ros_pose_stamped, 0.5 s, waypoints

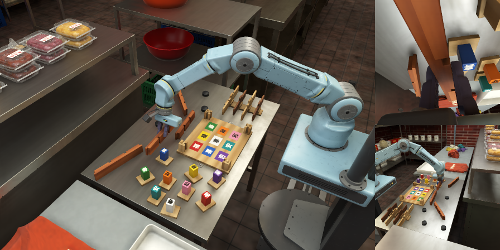R 662 289 94, -1 30 -95, -100 -2 0, 17. Camera 142 1046 938, 35 -67 -66, -88 -48 3
pose: {position: {x: 0.6618, y: 0.2887, z: 0.0942}, orientation: {x: -0.704, y: 0.693, z: 0.111, w: 0.107}}
gripper: {position: 0.0171}

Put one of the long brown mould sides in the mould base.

pose: {position: {x: 0.5724, y: 0.1399, z: 0.1036}, orientation: {x: -0.698, y: 0.700, z: 0.109, w: 0.106}}
gripper: {position: 0.0083}
